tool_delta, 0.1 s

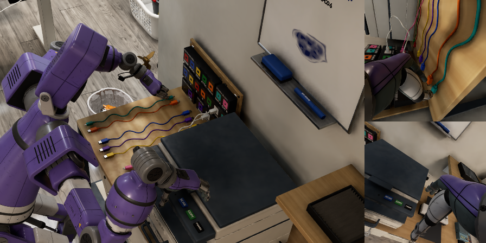R 54 1216 917, 0 100 0, 92 0 38, 96, tips 15 -12 123, 21 106 124, 4 106 125, -13 107 122. L -6 1636 1792, 63 71 32, -46 1 89, 13, tips 15 -27 124, 15 -67 125, 6 -44 74, -10 -40 66. Base. Camera 1675, 3 71 70, 100 -4 0

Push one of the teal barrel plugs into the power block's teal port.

R500500500 L499499511500500501501t500500500i501500500m500500500r500500499 B500500500
